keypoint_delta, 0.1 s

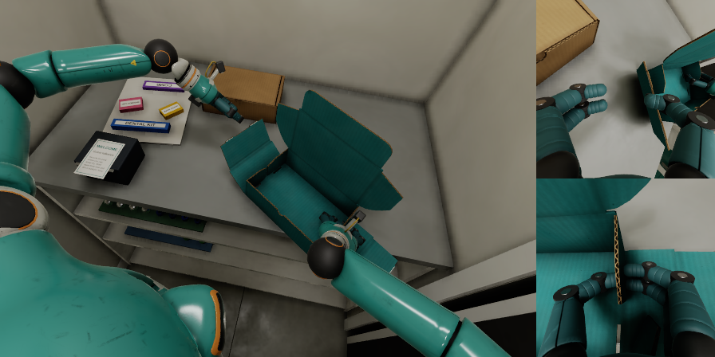R 242 650 290, 43 70 57, 75 8 -66, 0, tips 0 -10 129, 12 5 129, -12 5 132. L -44 547 562, 72 69 -5, 37 -44 -82, 46, tips 0 32 129, 12 -31 131, -12 -31 131. Base. Camera 667, 6 83 55, 100 -7 0

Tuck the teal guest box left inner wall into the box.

R500507500502498500502498500t500516488i500485490m500486491 L501501500500500499500500499t500500500i500500500m500500500 B500500500
